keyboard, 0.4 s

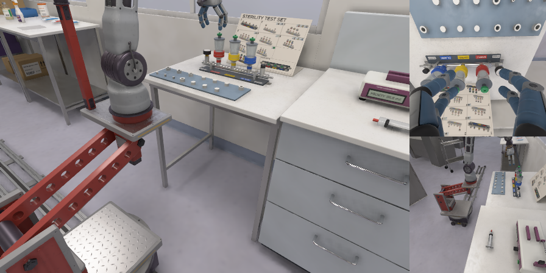R 43 197 1273, 14 97 20, -81 -1 59, 79, tips 19 -48 147, 18 47 147, -18 49 147, -18 -47 147. Base. Camera 1316, 0 55 83, 100 0 0

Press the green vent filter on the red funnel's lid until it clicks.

> a27 r1 s29 middle 0 -2 0
